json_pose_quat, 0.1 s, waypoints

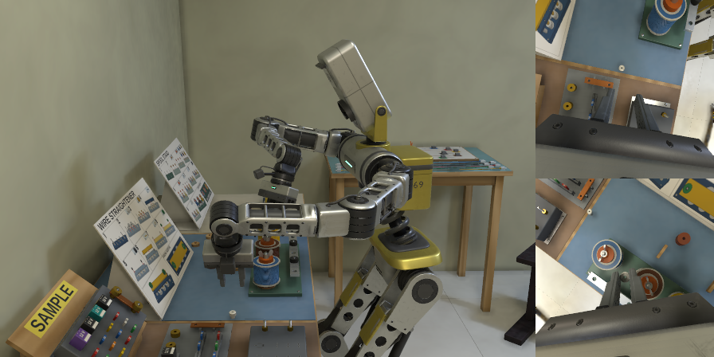R 373 86 168, 33 26 -91, 62 -79 0, 17. L 501 380 147, -7 -41 -91, -99 17 0, 35. Base. Camera 555 1540 733, -12 -95 -28, -99 13 -2
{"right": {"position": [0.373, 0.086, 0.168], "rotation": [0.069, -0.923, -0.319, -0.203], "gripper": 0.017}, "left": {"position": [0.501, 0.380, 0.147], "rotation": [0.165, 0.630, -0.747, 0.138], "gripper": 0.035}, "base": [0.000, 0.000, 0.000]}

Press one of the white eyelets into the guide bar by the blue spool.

{"right": {"position": [0.341, 0.131, 0.157], "rotation": [0.087, -0.895, -0.392, -0.196], "gripper": 0.009}, "left": {"position": [0.500, 0.380, 0.148]}}
